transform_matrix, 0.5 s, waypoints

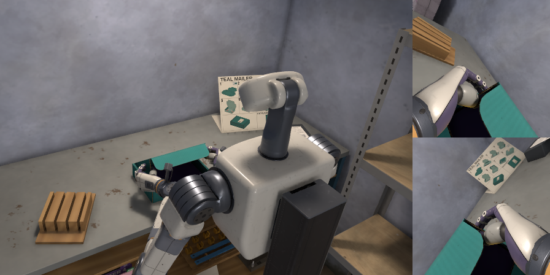R 605 -156 969, 89 42 -18, 41 -91 -6, 6, tips 20 38 124, 24 58 126, 9 59 127, -10 43 56, -22 42 51. L 608 106 969, 89 -42 -18, -42 -91 5, 1, tips 18 -38 124, 24 -54 126, 6 -55 125, -10 -43 56, -22 -42 50. Base. Camera -527 625 1923, 69 -49 -54, -53 -84 8
right matrix: 0.187 0.415 0.890 0.605 0.026 -0.908 0.418 -0.156 0.982 -0.055 -0.181 0.969; gripper: 0.006; thumb: 0.020 0.038 0.124; index: 0.024 0.058 0.126; middle: 0.009 0.059 0.127; ring: -0.010 0.043 0.056; little: -0.022 0.042 0.051
left matrix: 0.185 -0.422 0.887 0.608 -0.032 -0.905 -0.424 0.106 0.982 0.050 -0.181 0.969; gripper: 0.001; thumb: 0.018 -0.038 0.124; index: 0.024 -0.054 0.126; middle: 0.006 -0.055 0.125; ring: -0.010 -0.043 0.056; little: -0.022 -0.042 0.050
base: 0.000 0.000 0.000

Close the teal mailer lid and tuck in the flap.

right matrix: 0.190 0.429 0.883 0.605 0.026 -0.901 0.432 -0.154 0.981 -0.059 -0.182 0.969; gripper: 0.079; thumb: 0.015 0.000 0.124; index: 0.024 0.094 0.125; middle: 0.007 0.095 0.125; ring: -0.010 0.040 0.062; little: -0.021 0.040 0.057
left matrix: 0.197 -0.446 0.873 0.606 -0.031 -0.893 -0.449 0.105 0.980 0.061 -0.190 0.966; gripper: 0.000; thumb: 0.018 -0.053 0.119; index: 0.020 -0.039 0.120; middle: 0.006 -0.044 0.119
base: -0.001 0.000 0.000
